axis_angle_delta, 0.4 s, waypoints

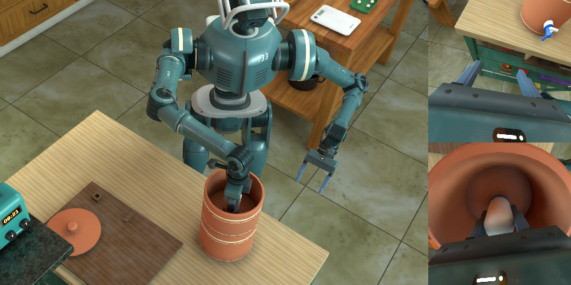R 559 -65 226, 0 0 -100, -94 34 0, 48. L 399 242 83, 59 -45 -67, -60 -80 1, 80. Base. Camera 1485 -303 1571, -65 11 -75, 8 99 8

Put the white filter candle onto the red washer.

right position: 0.0 -0.1 0.0; rotation: -0.25 -0.24 -0.94 1.5; gripper: 5.8
left position: 0.0 0.0 0.0
base: 0.0 0.0 0.0
